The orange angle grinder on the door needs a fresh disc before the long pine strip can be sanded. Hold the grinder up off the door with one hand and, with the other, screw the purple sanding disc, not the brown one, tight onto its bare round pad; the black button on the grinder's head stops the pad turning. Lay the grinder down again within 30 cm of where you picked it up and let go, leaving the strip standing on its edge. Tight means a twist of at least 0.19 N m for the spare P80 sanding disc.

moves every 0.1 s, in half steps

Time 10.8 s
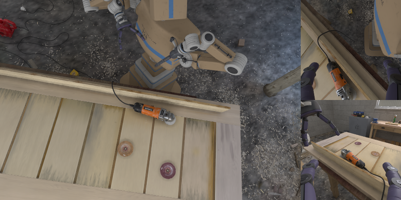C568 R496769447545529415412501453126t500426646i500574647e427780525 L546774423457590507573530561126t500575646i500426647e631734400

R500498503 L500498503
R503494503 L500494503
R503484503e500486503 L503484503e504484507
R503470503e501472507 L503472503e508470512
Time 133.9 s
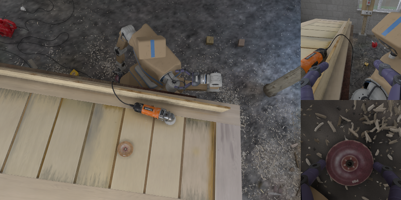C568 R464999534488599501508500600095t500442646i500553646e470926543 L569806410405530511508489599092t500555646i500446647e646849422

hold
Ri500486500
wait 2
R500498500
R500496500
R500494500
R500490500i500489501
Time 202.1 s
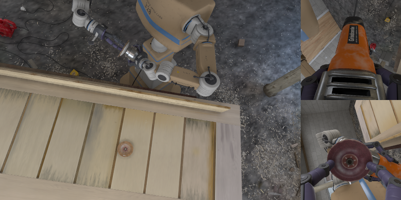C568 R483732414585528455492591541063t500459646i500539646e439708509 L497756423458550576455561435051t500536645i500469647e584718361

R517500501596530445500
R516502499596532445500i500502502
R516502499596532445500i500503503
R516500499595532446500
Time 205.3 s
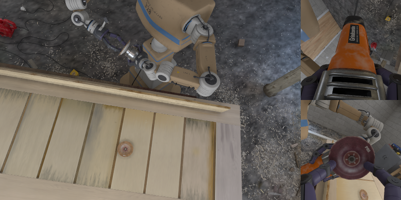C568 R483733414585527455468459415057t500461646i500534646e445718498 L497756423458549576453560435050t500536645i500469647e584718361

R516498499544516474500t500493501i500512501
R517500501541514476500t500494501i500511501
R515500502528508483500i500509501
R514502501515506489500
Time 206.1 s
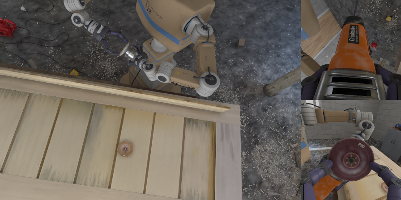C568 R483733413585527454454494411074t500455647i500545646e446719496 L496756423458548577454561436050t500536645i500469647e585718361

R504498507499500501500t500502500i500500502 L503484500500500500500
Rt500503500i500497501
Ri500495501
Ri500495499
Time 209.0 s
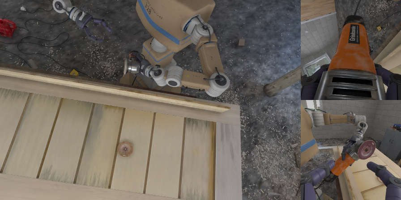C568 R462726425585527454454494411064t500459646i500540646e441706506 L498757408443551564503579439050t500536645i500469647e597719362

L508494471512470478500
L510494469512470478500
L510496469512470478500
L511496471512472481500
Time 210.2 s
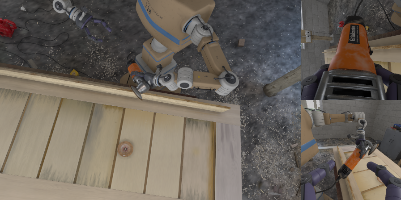C568 R462726425585527454454494411064t500459646i500540646e441706506 L504762386434565537566574490050t500536645i500469647e607719364

L514500471514470482500
L516500470514470482500
L517502471514468482500
L514498479511476485500
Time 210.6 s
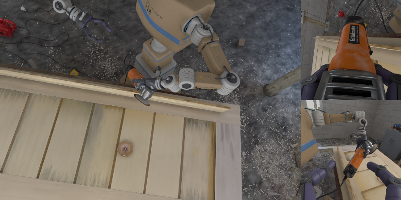C568 R462726425585527454454494411064t500459646i500540646e441706506 L507765378435570529575565513050t500536645i500469647e608719365

Le499490499
L503490503501498499500
hold
hold
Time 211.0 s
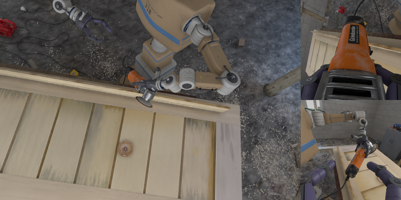C568 R462726425585527454454494411064t500459646i500540646e441706506 L508766377435571527576562519050t500536645i500469647e608718365

hold
hold
R507498507 L503488506
hold
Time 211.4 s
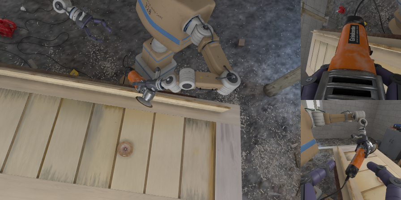C568 R462726425585527454454494411064t500459646i500540646e441706506 L508766377435571527576562518050t500536645i500469647e608718365

hold
hold
hold
hold
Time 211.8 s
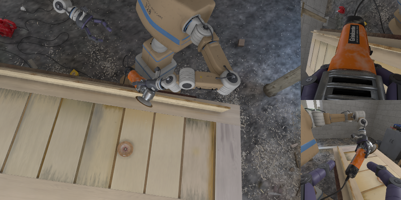C568 R462726425585527454454494411064t500459646i500540646e441706507 L508766378435571527576562518050t500536645i500469647e608718365

hold
hold
L510494491507488493500
L517500477512474486500
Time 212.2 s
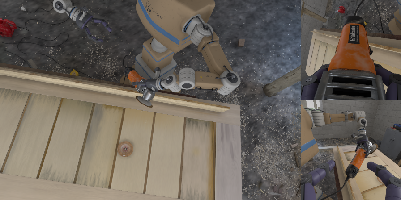C568 R462726425585527454454494411064t500459646i500540646e441706507 L508766377436572527577561521050t500536645i500469647e608718365

L518504470514468482500
L518504473514468482500
L518506473514468482500
L518506473515468484500
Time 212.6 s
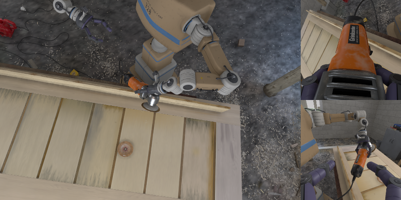C568 R462726425585527454454494411064t500459646i500540646e441706506 L511769370439577520576549542050t500536645i500469647e608718365

L518506473515468484500
L521506473512466484500
L521506473512466484500
L521506473513468485500
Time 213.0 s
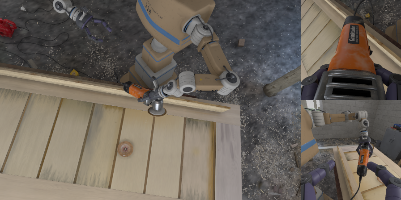C568 R462726425585527454454494411064t500459646i500540646e441706507 L515773363445583513567534567050t500536645i500469647e607718364

L520506474513468485500e486492497
L521508476513468485500e486494497
L522506474513466485500e486496497
L524508473512466484500e482498495
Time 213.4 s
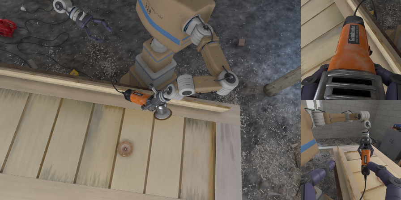C568 R462726425585527454454494411064t500459646i500540646e441706507 L519777357451587509554521582050t500536645i500469647e605718364

L522506474511468485500e482498495
L522508474512466486500e483496496
L522510477512466486500e485498495
L524512476512466486500e485498495
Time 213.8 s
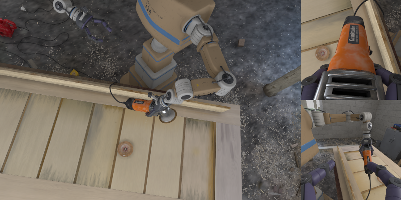C568 R462726425585527454454494411064t500459646i500540646e441706507 L523782351460591506534508594050t500535645i500469647e603718363

L524530481512472492500e494510497
L526548487510476499500e513516502
L524562500505486506500
L522566507504492510500
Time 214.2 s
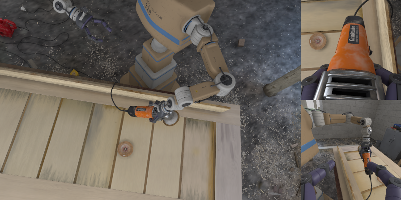C568 R462726425585527454454494411064t500459646i500540646e441706507 L529794347462592507516499599050t500535645i500468647e605721363

L519568512502496511500
R504498507 L519568515502498514500
L519570521501500516500
L520568522502500517500
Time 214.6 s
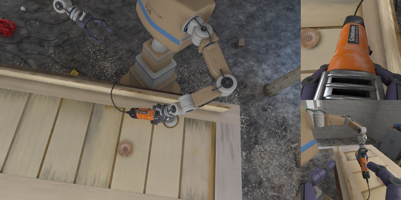C568 R462726425585527454454494411064t500459646i500540646e441706507 L532812349454588509515497599050t500535645i500468647e610727365

L520566525502500517500
L520562525502500517500
L519548524502500514500
L515530519501500510500
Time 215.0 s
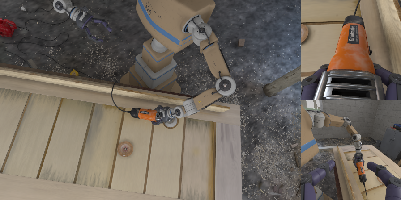C568 R462726425585527454454494411064t500459646i500540646e441706507 L535827353444582512516496599050t500535645i500468647e613732367

L508510512
hold
L501488504500500500500
hold
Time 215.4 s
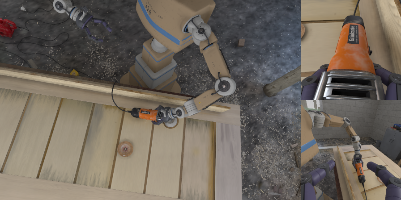C568 R462726425585527454454494411064t500459646i500540646e441706507 L536829355442581512516497599050t500535645i500468647e613734367

L503488503
hold
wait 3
L504492504500498500500
L503496506501498501500
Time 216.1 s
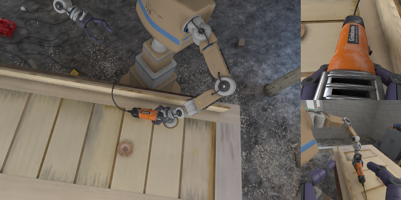C568 R462726425585527454454494411064t500459646i500540646e441706507 L536829355442581512516496599050t500535645i500468647e613734367

L504498507501500504500
L504498507
L505498509500498503500
L504498507501498501500
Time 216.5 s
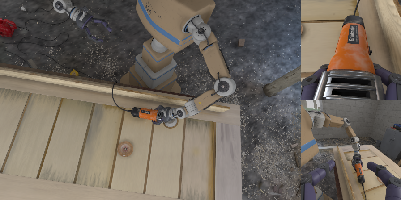C568 R462726425585527454454494411064t500459646i500540646e441706507 L536832356440579513515495599050t500535645i500468647e613735368

L504498507503500503500
L504498507501500504500
L504498507
L504498507500498503500
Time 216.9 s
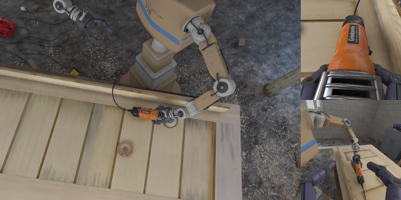C568 R462726425585527454454494411064t500459646i500540646e441706507 L536834357438577514515494599050t500535645i500468647e613736368

L504498507
L507500507501500501500
L505498506501500504500
L505500506
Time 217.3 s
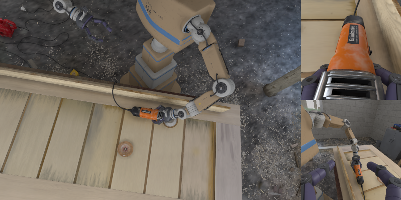C568 R462726425585527454454494411064t500459646i500540646e441706507 L537836358436575515515494599050t500535645i500468647e613738368

L503498506500498503500
L504498507500498503500
L505498509
L504498507501500501500
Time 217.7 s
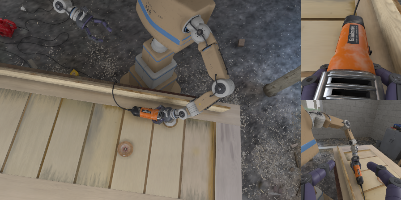C568 R462726425585527454454494411064t500459646i500540646e441706507 L537838359434574515515493599050t500535645i500468647e613739368

L504498507501500504500
L505498509
L507498510500500503500
L508498509500500503500
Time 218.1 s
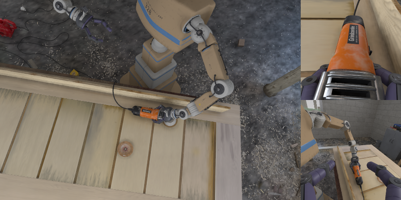C568 R462726425585527454454494411064t500459646i500540646e441706507 L538840360432571516515493599050t500535645i500468647e612741369

L507498507500500503500
L507500507500498503500
L504500507501500501500
L505500506501500501500
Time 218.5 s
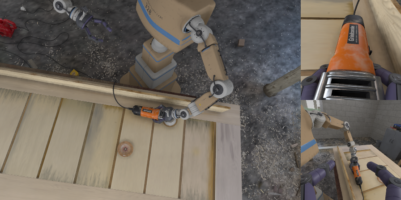C568 R463726425585527454454494411064t500459646i500540646e441706507 L538841361430569516515492599050t500535645i500468647e612743369

L503500503
L503500503
L503500503
L503490503499500499500
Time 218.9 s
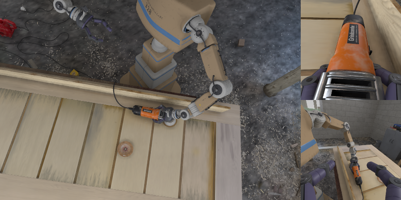C568 R463726425585527454454494411064t500459646i500540646e441706506 L538842361428568517515492598050t500534645i500468647e612744369

hold
hold
L501490501499500496500
hold
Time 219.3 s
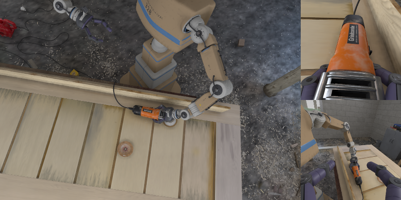C568 R463726425585527454454494411064t500459646i500540646e441706506 L539842361429568517515492598050t500534645i500468647e612744369

hold
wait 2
L500492503
L500494503
hold
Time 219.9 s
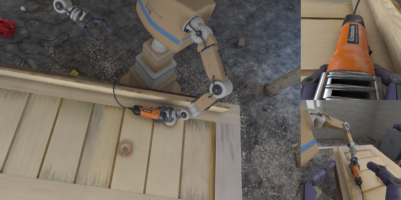C568 R463726425585527454454494411064t500459646i500540646e441706506 L538842361429568517515492598049t500534645i500468647e612744369

L500502503t500474492i500541482
Lt500491499i500515497
Lt500501500i500499500
Lt500503500i500497500
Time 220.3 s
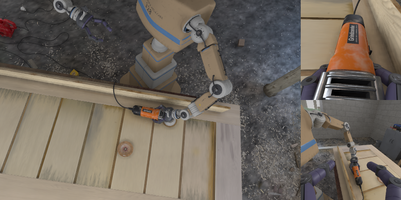C568 R463726426585527454454494411064t500459646i500540646e441706506 L538842361428568517515492598052t500536645i500467648e612744369

Lt500504500i500496500
Lt500516500i500481499
Lt500524500i500474498
Lt500516501
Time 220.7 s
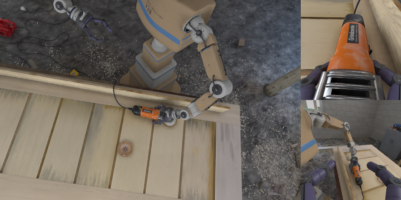C568 R463726425585527454454494411064t500459646i500540646e441706506 L538842361429568516515492599082t500551646i500452648e612744369

Lt500505501i500492499
Li500501500
L503500506t500497500
L511492503i500503500
